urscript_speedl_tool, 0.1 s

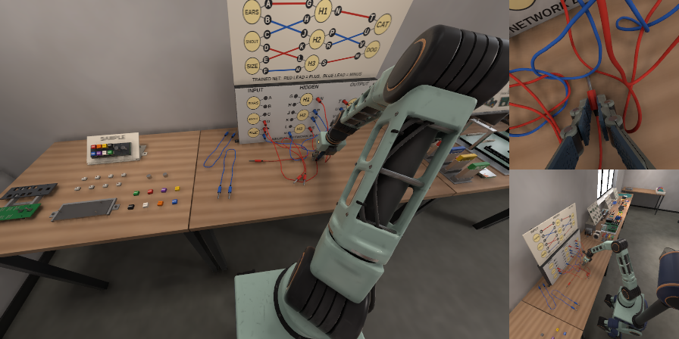R 304 568 606, -1 92 38, 100 1 0, 13. Base. Head -7 47. Camera 592, 0 73 68, 100 0 0

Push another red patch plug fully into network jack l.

speedl(in_tool([-0.022, 0.004, -0.052, 0.00, 0.00, 0.00]), a=5)
rq_move(255)
set_base([0.000, 0.000, 0.00])
set_head([0.00, 0.00])
